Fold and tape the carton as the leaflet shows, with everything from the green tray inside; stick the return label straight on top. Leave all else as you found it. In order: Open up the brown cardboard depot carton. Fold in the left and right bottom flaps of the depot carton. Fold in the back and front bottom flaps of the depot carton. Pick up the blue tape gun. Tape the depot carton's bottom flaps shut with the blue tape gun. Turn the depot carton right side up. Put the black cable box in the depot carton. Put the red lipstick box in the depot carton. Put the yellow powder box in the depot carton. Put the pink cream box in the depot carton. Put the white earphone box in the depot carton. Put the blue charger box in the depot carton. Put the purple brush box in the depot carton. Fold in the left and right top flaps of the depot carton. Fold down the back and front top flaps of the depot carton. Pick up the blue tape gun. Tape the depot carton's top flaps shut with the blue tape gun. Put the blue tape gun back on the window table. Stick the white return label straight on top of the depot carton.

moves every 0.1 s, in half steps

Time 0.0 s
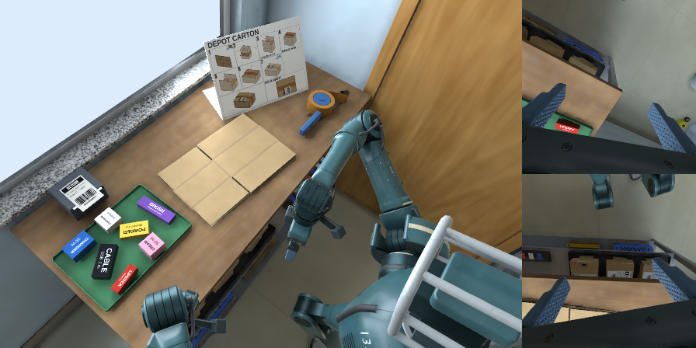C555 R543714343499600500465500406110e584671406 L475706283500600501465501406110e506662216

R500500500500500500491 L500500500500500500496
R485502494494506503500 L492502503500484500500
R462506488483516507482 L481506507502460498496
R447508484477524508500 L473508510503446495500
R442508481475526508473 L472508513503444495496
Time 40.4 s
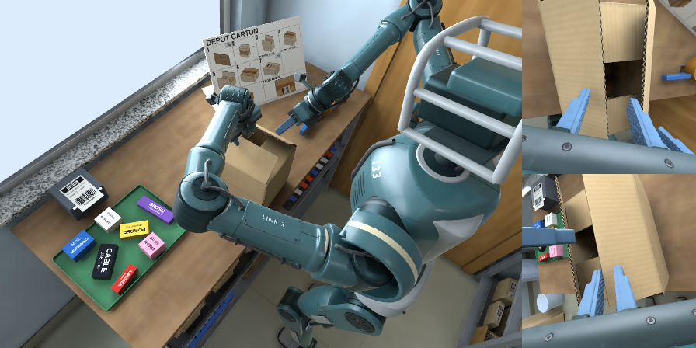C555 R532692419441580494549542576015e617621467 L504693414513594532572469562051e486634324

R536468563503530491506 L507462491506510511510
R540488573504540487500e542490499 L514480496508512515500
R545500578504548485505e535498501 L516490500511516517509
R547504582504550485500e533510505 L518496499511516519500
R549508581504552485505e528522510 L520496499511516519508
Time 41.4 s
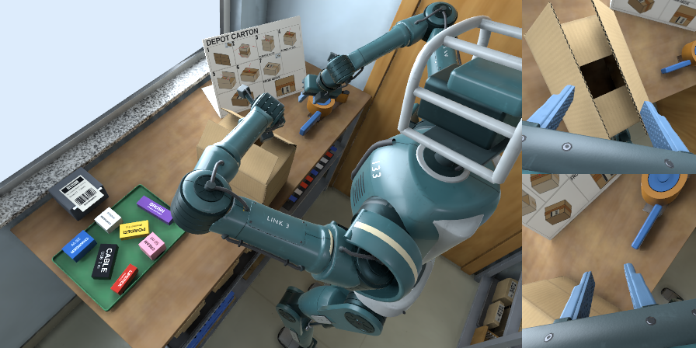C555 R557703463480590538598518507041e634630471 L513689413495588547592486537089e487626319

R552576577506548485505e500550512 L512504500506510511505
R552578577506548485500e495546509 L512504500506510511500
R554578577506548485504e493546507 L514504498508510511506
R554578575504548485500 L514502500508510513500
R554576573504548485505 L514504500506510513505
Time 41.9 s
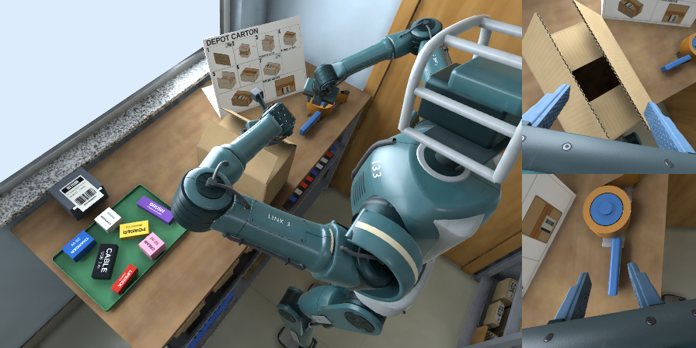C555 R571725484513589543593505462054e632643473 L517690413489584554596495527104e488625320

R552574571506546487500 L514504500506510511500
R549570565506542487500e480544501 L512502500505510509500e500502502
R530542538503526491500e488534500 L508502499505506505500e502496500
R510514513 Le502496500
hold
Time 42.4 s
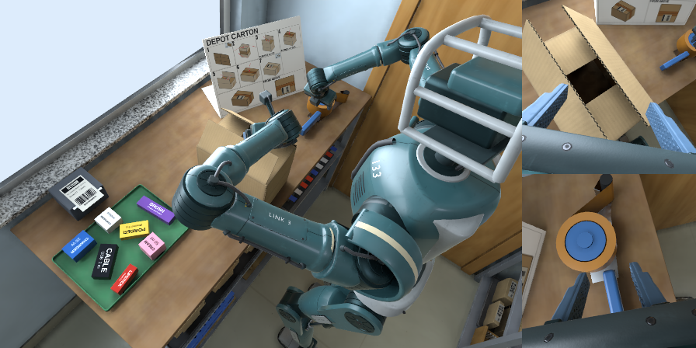C555 R579737496530587540580500440055e628651474 L520690412488581558598500521105e488624320

R498498498
hold
hold
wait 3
R489532492500500500497
R479564485500498500492
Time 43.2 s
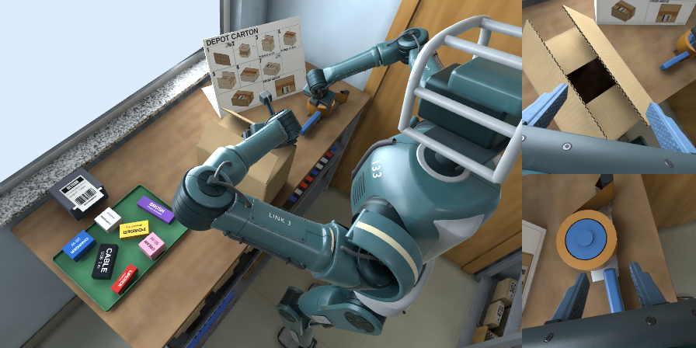C555 R578739495530587540580500440054e626653474 L520690412488581558598500521105e488624320

R482572487500496500500
R487566492500496500493
R493560495
R497550496
R500530498500500502500
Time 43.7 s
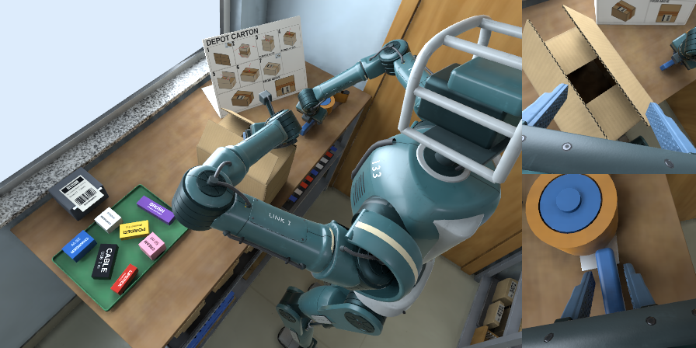C555 R575757492529587541582499442040e618662472 L519690412488581557598500522105e488624320

hold
L500500500
R500500500500500500460
hold
hold
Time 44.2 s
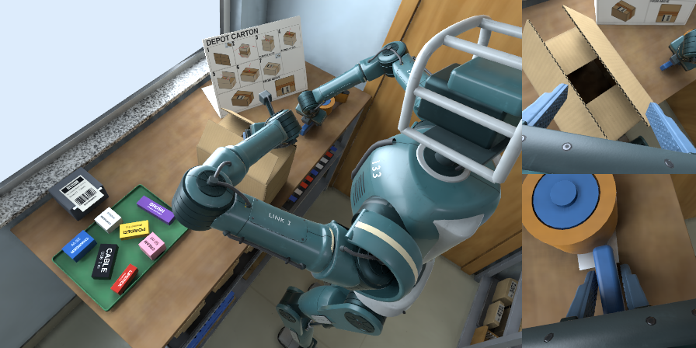C555 R575758492529587541582500442027e618663472 L519690413488581558598500521105e488624320

hold
hold
hold
R500496500
R500474500
R498452500e513470506
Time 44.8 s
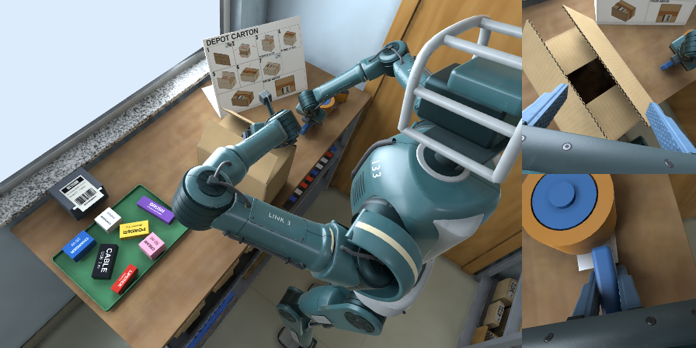C555 R575756492529587540582500442021e619662472 L519690413488581557598500521105e488625320

R498440502e513464506
R500442500
R500464500
hold
hold
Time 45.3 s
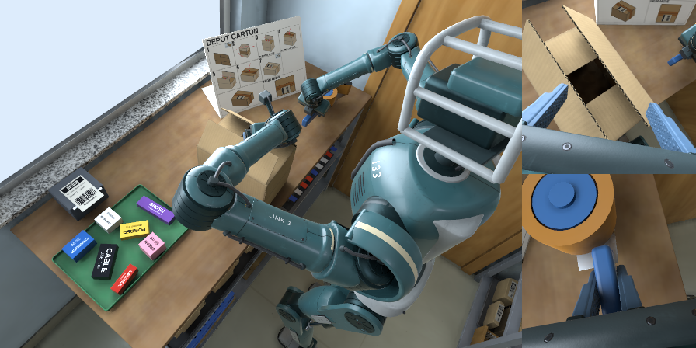C555 R575746492529587540582500442022e622656473 L519690413488581557598500521105e488625320

hold
R500496500504500499500
R493470497498500502500
R482422489488498512500
R469390481477496522500
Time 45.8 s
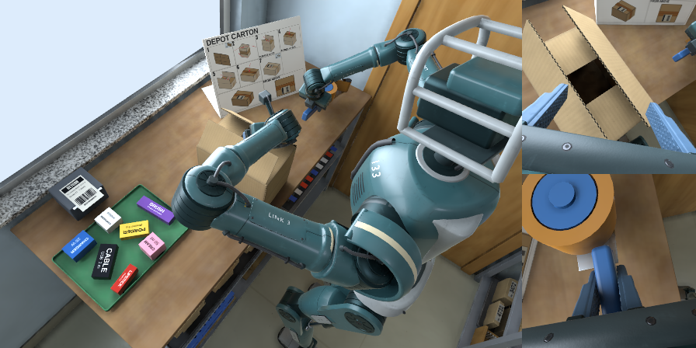C555 R572735491522592534582501443022e626652474 L519690413488581557598499521105e488625320

R462382476468494527500
R452386475466492530500e546466497
R443390474466492530500e524468496
R429396473468494527500e500474498
R417406472473496524500e472480500
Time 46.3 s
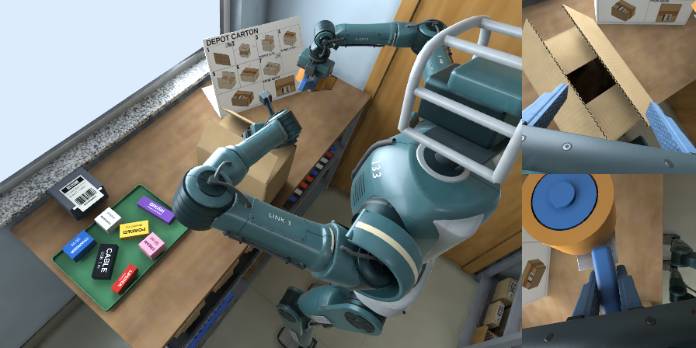C555 R557705483494600501585505447022e636644473 L519690413488581557598500521105e488625320

R405412472477494524500e456482501
R401416473477494524500e443480499
R401418473477496522500e439480495
R401416473477496522500e434482492
R402418471475496524500
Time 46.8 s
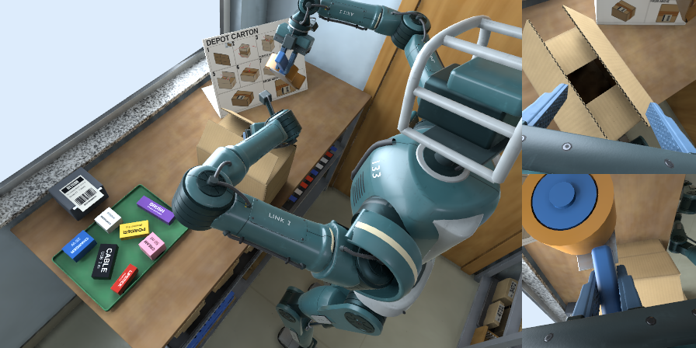C555 R530682475474593476586511450022e619639472 L519690413488581557598500522105e488625320

R404418466475496524500
R404418458474496526500
R405418450472494529500
R409420447470494529500
R407420446468496529500
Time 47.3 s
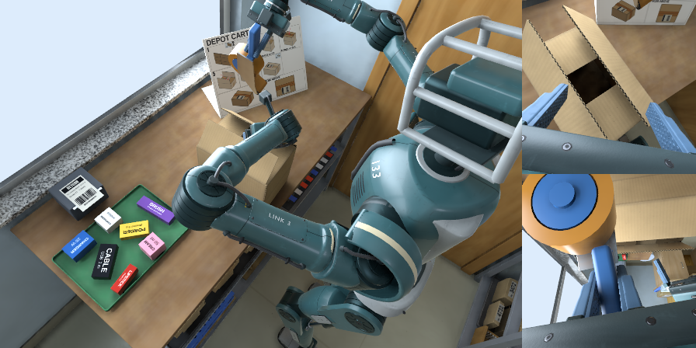C555 R503660462455573449585518450022e600638467 L519690413488581557598500522105e488625320

R409426445470496527500
R412432443473496524500
R420458442479496520500
R429492436488498512500
R435518431493500507500
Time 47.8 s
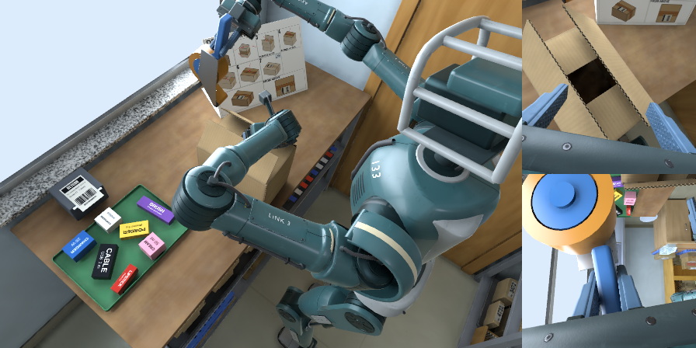C555 R481649444446552434583522449022e580639456 L519690413488581557598500522105e488625320

R438526429495500505500
R455522446499500504500
R480508475
hold
hold
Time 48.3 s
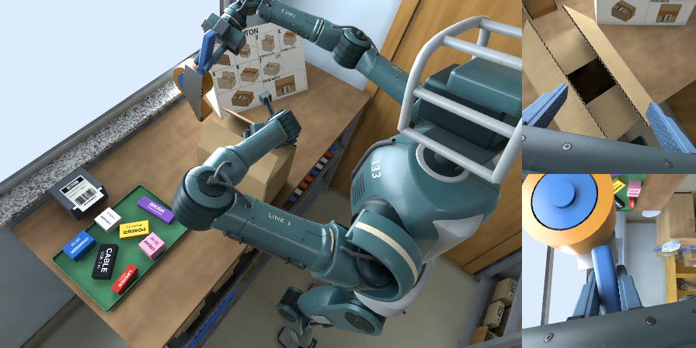C555 R473653435445550433583523449022e574642451 L519690413488581557598500521105e488625320

hold
R500498500500500502500
R500502500498500502500 L500502500
R500524502498500500500 L500518502
R499546504498500498500 L501538504
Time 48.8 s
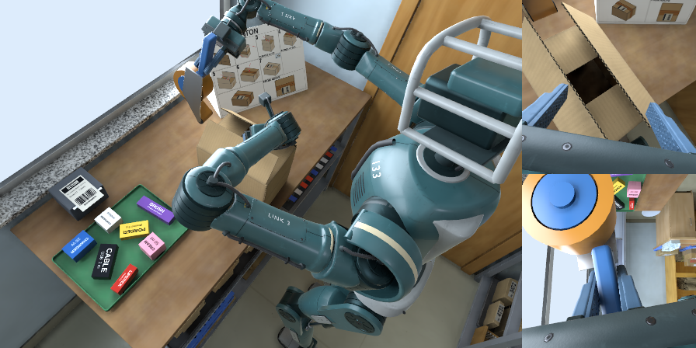C555 R473657435445549432583522449022e574643451 L519693413488581557598500521105e488626321

R499556506497500496500 L501546504
R499554506497500496500 L501544504
R499552504 L501544504
R498548502500500498500 L500546502e499522516
R502538502 L500544502
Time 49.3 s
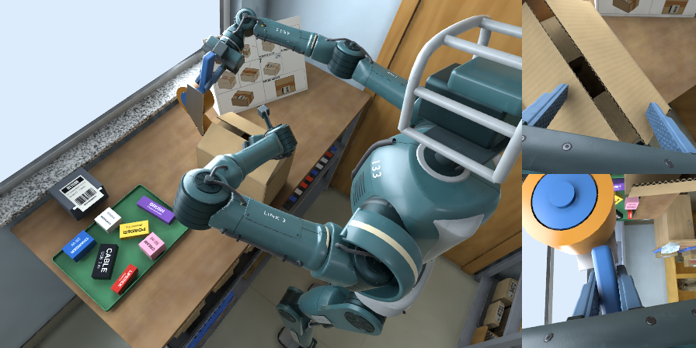C555 R473672437447549431584518448022e573651451 L519705414488581558598500521105e487633325

R504524499500500500500 L500538500
R506520497 L498538498
R506516497 L497536496498500500500
R509510495 L497526496
R513502492
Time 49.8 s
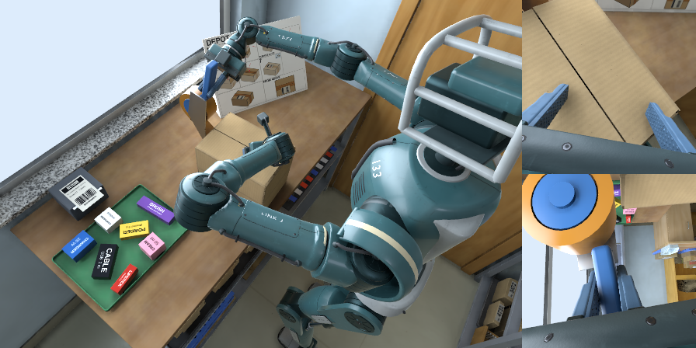C555 R475676435447549431584518448022e576654453 L520710414488580558598500521104e486638326

R515498492 L497512496
R515494492
R509478495
R506462497
R504454497500498500500
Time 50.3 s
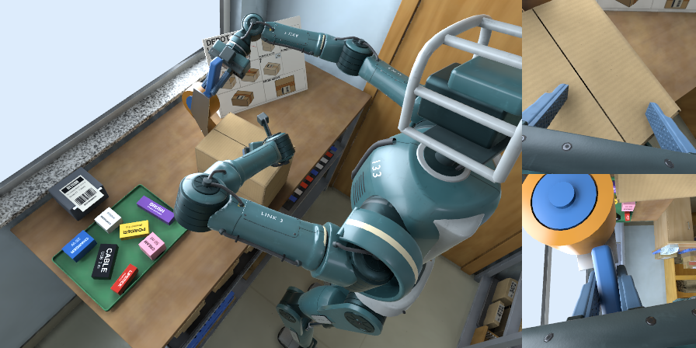C555 R477671434446549432583520448022e581653457 L520711414488580558598500520104e486638326

R504456497
R504460497498500500500
R506464497498500500500
R511472494500500502500
R515478490
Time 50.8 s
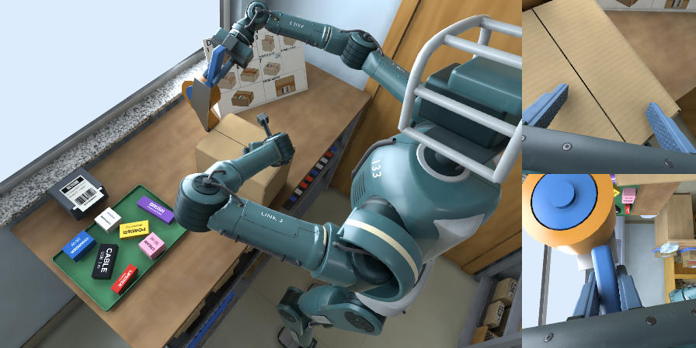C555 R479662433445549432583523449022e583648459 L520711414488580558598500520104e486638326

R520488487500500500500
R524498484500500500500
R530502483500500502500
R535504478500498500500
R537504476502498498500
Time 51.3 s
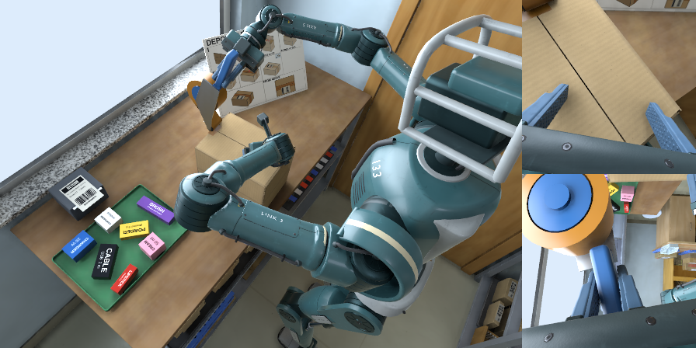C555 R486660428442547434581528449023e592649465 L520711414488580558598500520104e486638326

R539506476502500498500 L497508496498498500494
R539508476500500498500 L493506493502502498500
R535510478502498502500 L490504489503506493489
R533512479505498503500 L486502486505508491500
R533510479505500503500e536496513 L487500484506510489490
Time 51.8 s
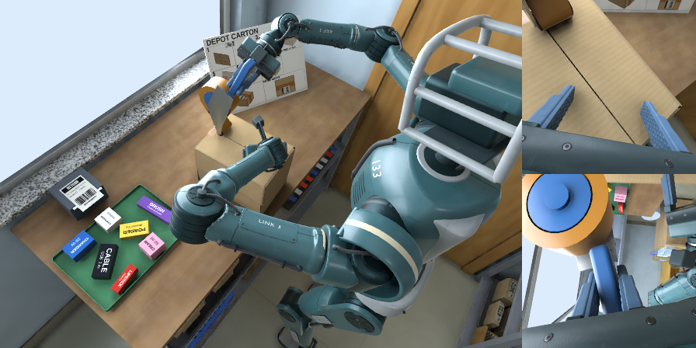C555 R497660422440547435580533450023e602649469 L517710412494578562599496515084e484639321

R535510478505500503500e534494511 L483498482506510489500
R535510478503500504500e536500511 L485498482506512489489
R535510478503500504500e534500509 L483498484507512493500
R535510478505500503500 L484498486509512495485
R533508479505500503500 L480500489510512496500
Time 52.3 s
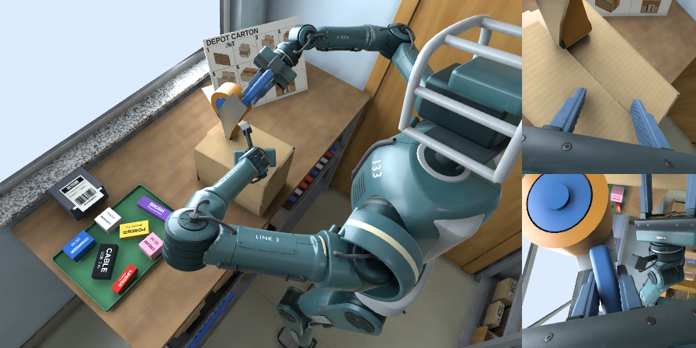C555 R507661416437545437577541451023e612648472 L513709409507572569599488502056e483639309

R533508479503500504500 L482502489510514496483
R535508478503498504500 L480504489510516498500
R535508478505498503500 L482506489510516498484
R535508478505500503500 L482506489508516499500e505472495
R531506479503500504500 L484506488508514499500e510456513
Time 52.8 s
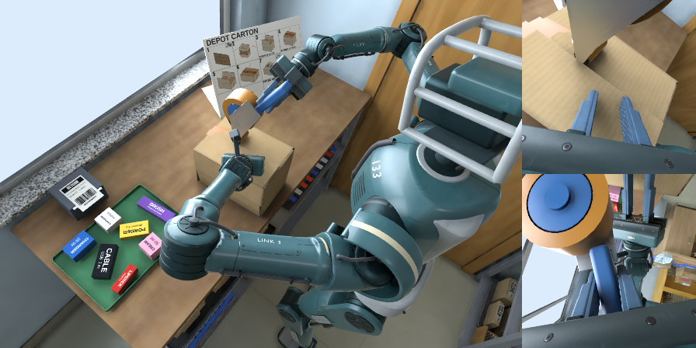C555 R516663410434544439575547453023e621647473 L510709406520565574598487485030e483635304

R518504487 L487504494e508462515
R506502497 L490504498e503486506
Le500498502
hold
R498500500
R492482503
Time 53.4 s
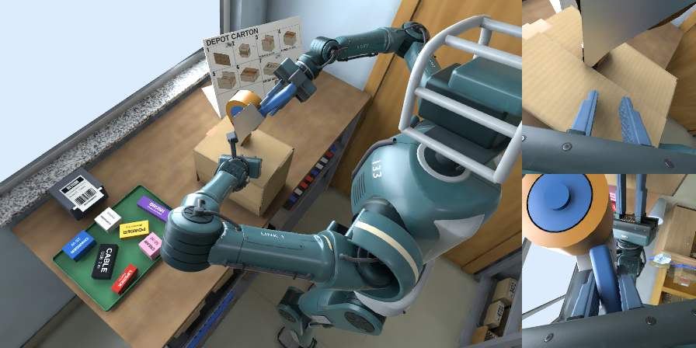C555 R518663409434544439575548454023e623647474 L508709405521564574598488483030e484630306

R485462508497500496500
R469458519497500494500 L498502500e500502500
R452466530495500493500 L498500502e500506498
R439472538493500493500 Le497510496
R434476543493500493500 L500498502500500500500e497510494
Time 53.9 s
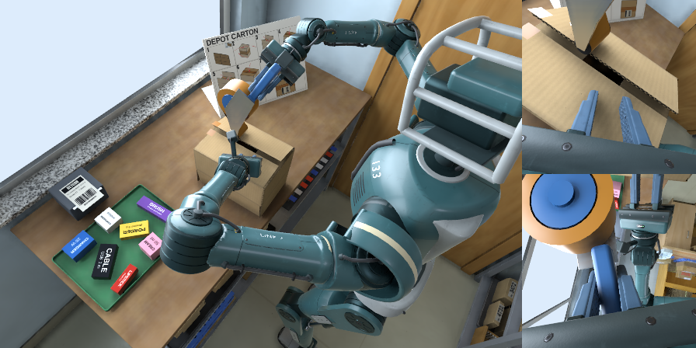C555 R508654415438546436578540452022e613645472 L508709406521564574598488483030e484632305

R432482543495500493500 L500496502e497510492
R431488541495502493500 L500494502e499506494
R433494541495502493500 L500490502e499506492
R438502542497500492500 L500486500e498508486
R436506542497502494500 L500484498e500504488
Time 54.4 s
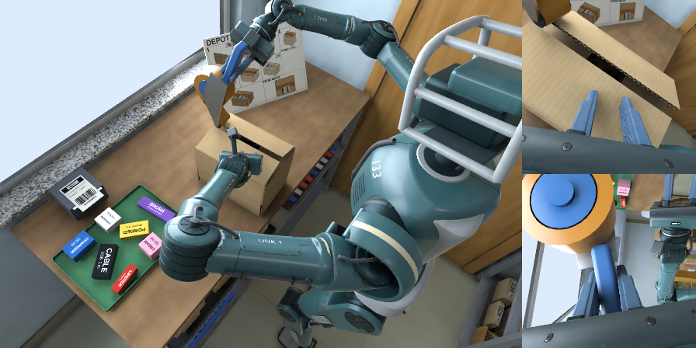C555 R489652426443548434582530451022e594644466 L509706406521564574598488483030e484634302

R435506540495502495500 L500486498e500504488
R441506538495502493500 L500484500e501504492
R446502533495502495500 L500484500e498506488
R463498524498502498500 L500488500
R484496513500500500500
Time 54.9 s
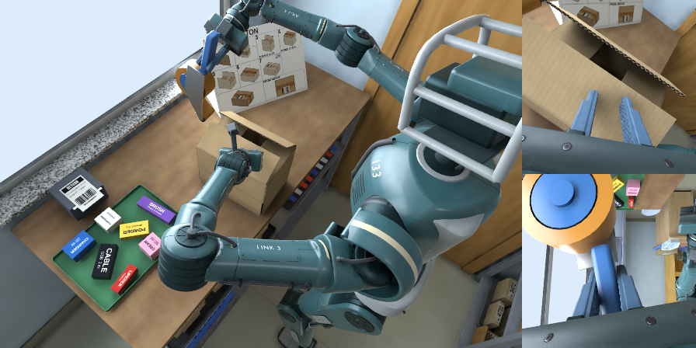C555 R474653435445548432583523449022e576642453 L508703406521564574598488483030e484635299

L500498502
hold
hold
hold
L504466499496494501512e505486493
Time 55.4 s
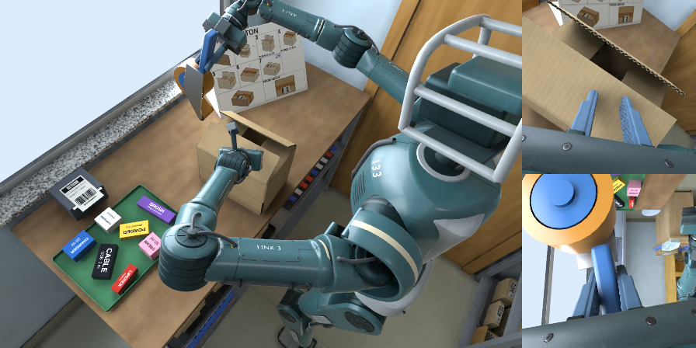C555 R474653436445549432583523449022e574642451 L508702406521564574598488483030e484635300

L510436498490486502540e509470493
L524444508483478507539e507466521
L534464521479470509540e504472554
R500508500 L535482529479466509540e510470579
R498518500500500500500 L533498529479468509540e518464592
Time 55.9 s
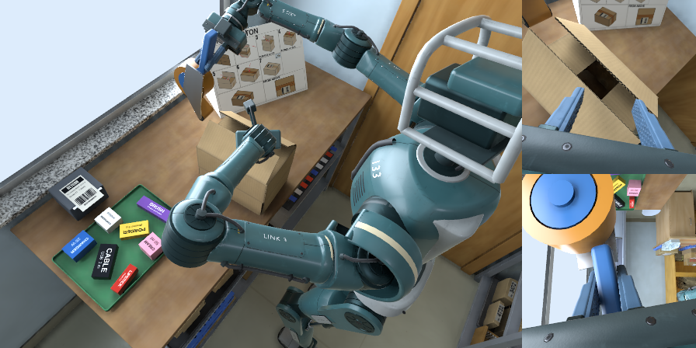C555 R474654436445549432583523449022e575642452 L515691410501576565599493507069e486626309

R496534499497500496500 L528518524483476509535
R493550495497500496500 L519540515489484508500
R493562497497500496500 L509556507495492505500
R496564501 L503558504498496502500
R498552500500500498500 L500552500
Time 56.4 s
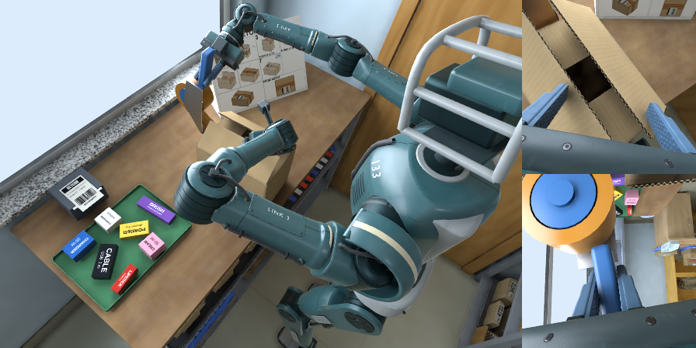C555 R472668436447549431584519449022e573649450 L519701414487581557598500521104e488628325

R502538498 L502548498e496530513
R504528497 L502544498e498526512
R508524497 L499542496e497526509
R510512496 L499532496e497520505
R513504494 L499520496e498510502
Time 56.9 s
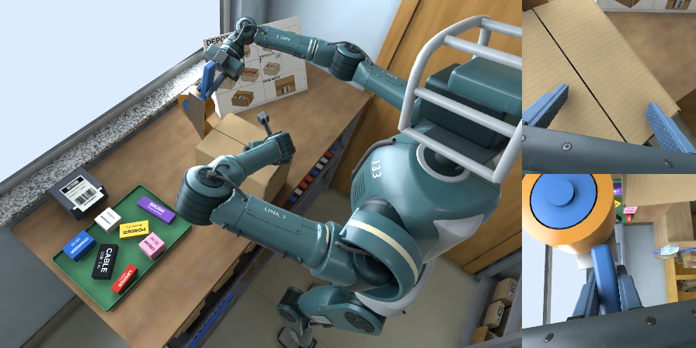C555 R473676435447549431584518449022e575654452 L519710415487580558598500521104e487635327

R517498489
R517496489
R511484494
R508468497500500500500
R504456497
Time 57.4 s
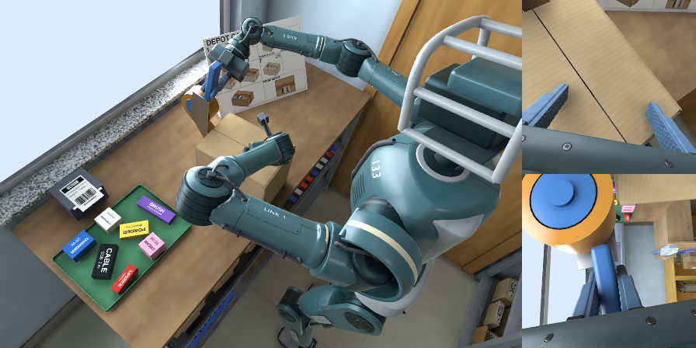C555 R477673433446549431583520449022e581653457 L519711415488580558598500521104e487635327

R504454497
R504458497500500500500
R508462497500500502500
R509466495500500502500
R513472494500500502500 L499508496
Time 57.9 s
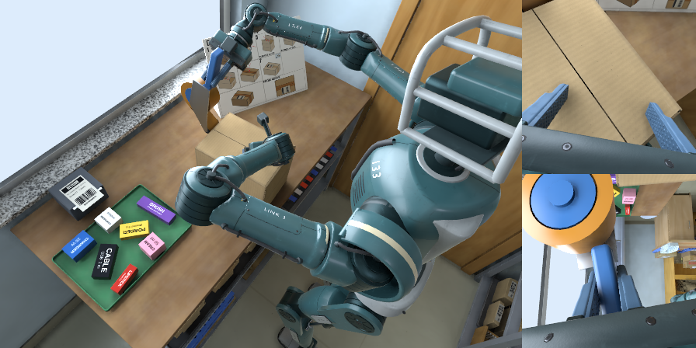C555 R478663432445549432583522449022e582648458 L519711415487580558598500521104e487635328

R517482489500500502500
R519490489503500504500 L499506496
R519496489503500504500 L499504496
R522498486503500504500 L499502496
R526500484 L499500496
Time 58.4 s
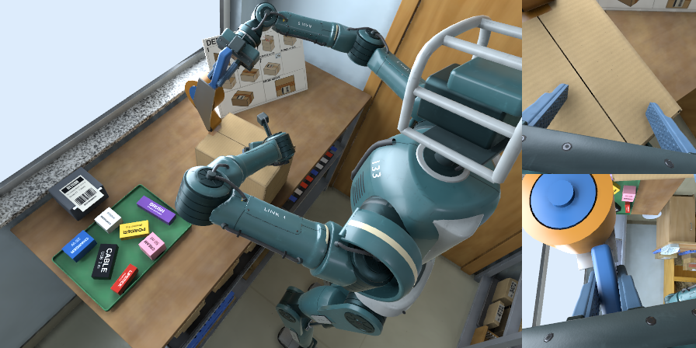C555 R483660429442548434581528449022e589648463 L519711414488581558598500521104e487635327

R529502481500500500500
R531506481
R528508484500498500500 L498498500
R519508489
R507506495
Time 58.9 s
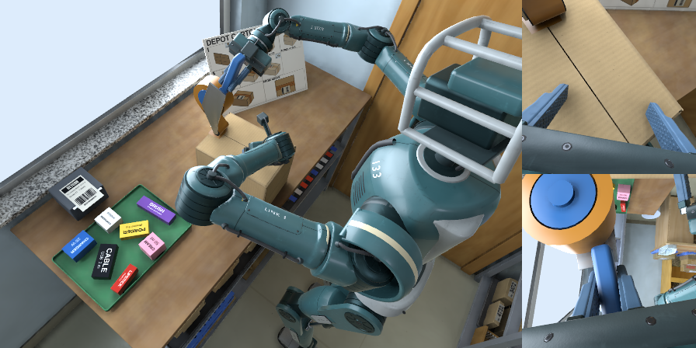C555 R490659424442547434581530450022e597648467 L519711414487581557598500521104e487634327

R500506500500500498500
hold
R500506500 L500500500500500500494
R505506493502500500500 L497498496502504498500
R514506486502500502500 L495496493505506495490
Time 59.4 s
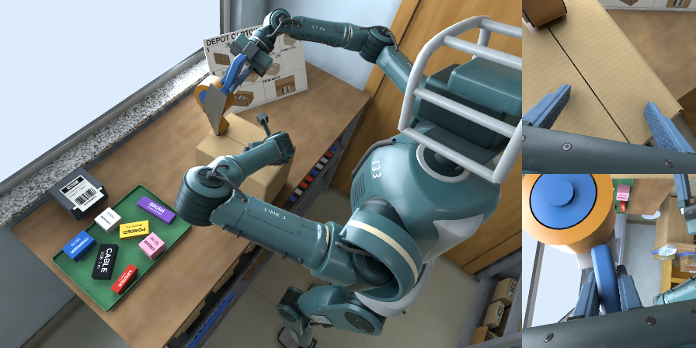C555 R491659424441547434581531450022e597648467 L519710414489581558598499520098e487634326

R523504478502500502500 L490496487507508493500
R529504477503500504500 L486496486509512493488
R533504479503500504500 L484496486511514492500
R535504478503500504500 L483496484511514492486
R535504476505500505500 L483496484509514493500
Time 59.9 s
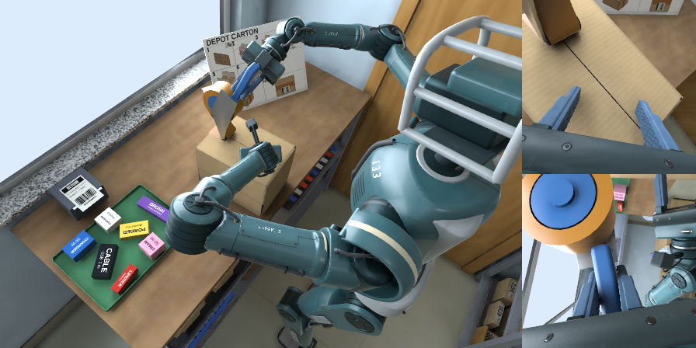C555 R499660418439546436579536451022e606648470 L515709410501576565599491509069e484636314

R535504476505500505500 L484498486509514493485e499492466
R537504478503498504500 L484500490509514495500e500490474
R537504478503498504500 L485502492510514498484e501492480
R535506478505500505500 L485502492510514498500e501490482
R535506476505500505500 L485502492510514498484e502488486
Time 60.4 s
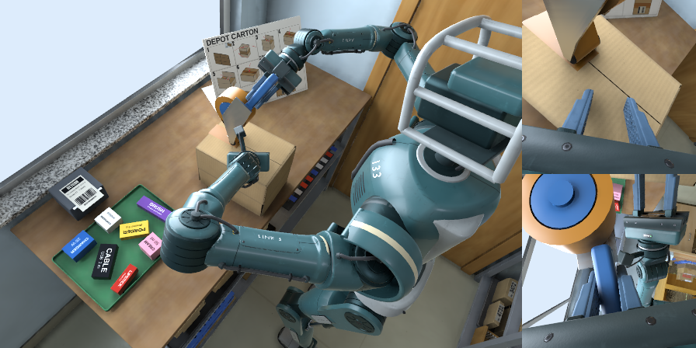C555 R509661411436545438577543452022e615647473 L511709407513569571599487494042e484634306

R535504476503500506500 L487504494510516498500e506474501
R535504478503500504500 L487504494508516501500
R526504486502500502500e516488500 L487500496506510501500
L493498497
hold
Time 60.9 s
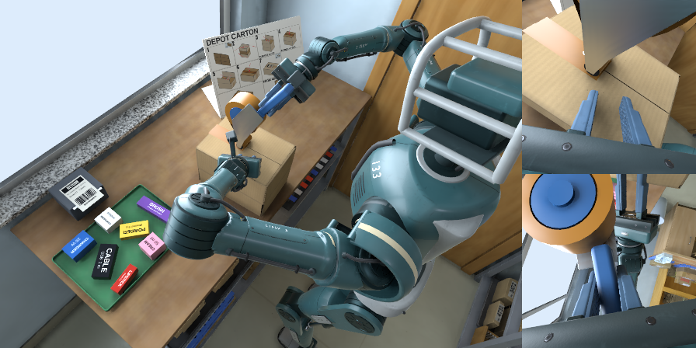C555 R517662407434544439574548453022e621645473 L508709405521564574598488483030e486626309

hold
hold
hold
R496500503 L498502502 B498500500
R494502503 L495502505 B497500500
R495502505 L493500505 B496500500
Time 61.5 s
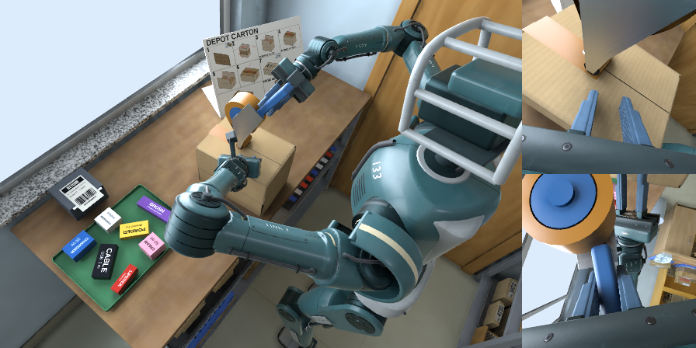C555 R517662407434544439575548453022e621646473 L508710405521564574598488483030e487625309

R493502505 L491500505 B495500500
R489502508 L489500508 B494500500
R487502508 L487500510 B492500500
R485502510 L486500512e502496516 B491500500
R484502513 L483498511 B490500500
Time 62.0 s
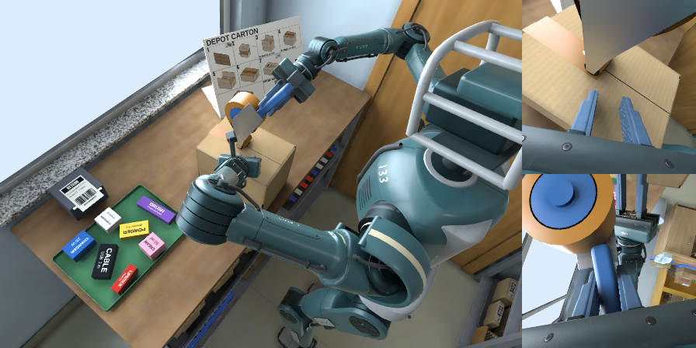C555 R517662407434544439574548454022e622646470 L508710406521564574598488483030e492621312

R482502513 L481500511e499504508 B489500500
R482502513 L482500515e499508506 B488500500
R480502515 L478500516e499506508 B488500500
R478502516 L478500518 B487500500
R478502518 L478500518 B486500500
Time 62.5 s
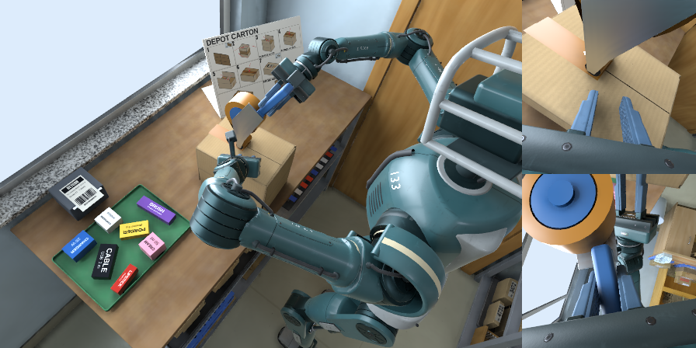C555 R517662407434544439575548453022e624647466 L508709406521564574598488483030e498622312

R478502518 L478500518e500506510 B485500500
R476502518 L474500518 B485500500
R474502518 L473500518 B485500500
R475502520 L475500520e500510512 B484501500
R475502520 L475500520 B483500500
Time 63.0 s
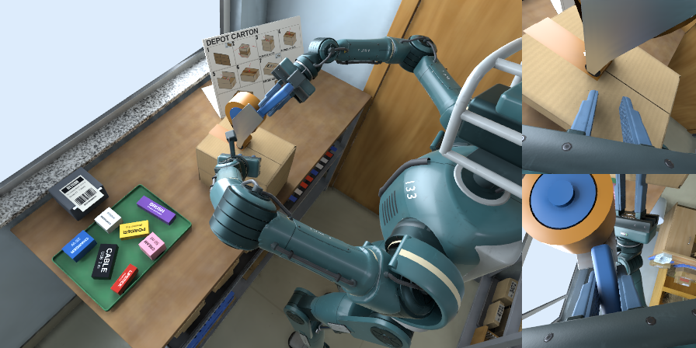C555 R517662407434544439574548454022e625649460 L508710406521564574598488483030e505623311

R474502518 L473500518502498500500 B483500500
R475502520 L473500520e500510514 B484500500
R473502520 L475500520e500510516 B484500499
R473504518500498498500 L475500520e500510516 B484500500
R475504520 L475500520e500512516 B484500500
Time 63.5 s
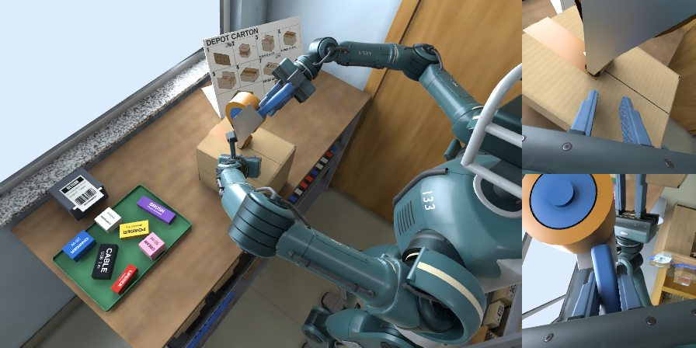C555 R517662407434544439575548454022e627650452 L508709405521564574598488483030e512626310

R475504520 L475500520e503512518 B484500500
R474504518 L475502520e503512518 B485500500
R476504518 L476500518e500514516 B485500500
R476504518 L476500518e502512514 B486500500
R478504516 L478500516e502512516 B487500500
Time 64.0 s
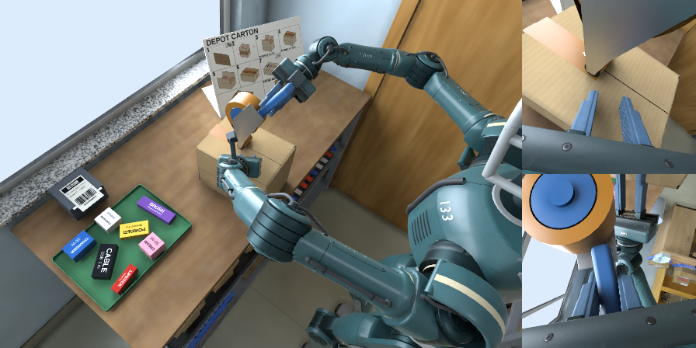C555 R517662407434544439575548454022e627651445 L508709405521564574598488483030e520629310

R480504515 L478500516e502512514 B487500500
R482504515 L482502515e502512514 B488500500
R484504513 L484500515e504510514 B489500500
R484504513 L484500513e502512512 B490500500
R485504510 L485502510 B491500500
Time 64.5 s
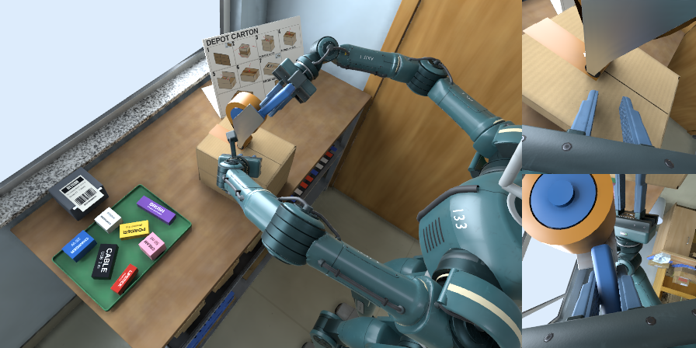C555 R517661407434544439575549454022e628651439 L508709405521564574598488483030e526632310

R487504510 L487500510 B492500500
R489504508 L489500508 B493500500
R491504507 L491500507 B495500500
R493504505 L493500505 B496500500
L495502505 B497500500
